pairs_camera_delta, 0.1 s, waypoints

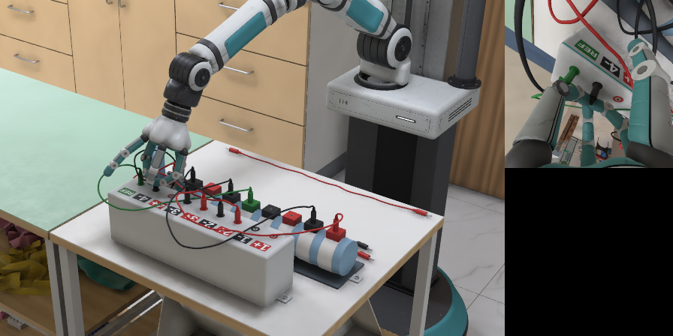R -216 32 1790, -34 92 16, 55 34 -76, 0, tips 0 -7 133, 90 -29 145, 5 4 134, -6 5 135, -90 -29 145. Base. Camera 1006, 1 -89 -46

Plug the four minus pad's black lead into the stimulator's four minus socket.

position x=+2 y=+15 z=+11 rotation rx=+0.6 ry=+0.3 rz=-0.5 thumb thumb_x=+0 thumb_y=+10 thumb_z=-7 index index_x=+0 index_y=+0 index_z=+0 middle middle_x=-6 middle_y=-6 middle_z=-5 ring ring_x=+7 ring_y=-7 ring_z=-6 little little_x=+1 little_y=+0 little_z=+0 | base forward=+0 left=+0 turn_left=+0.0
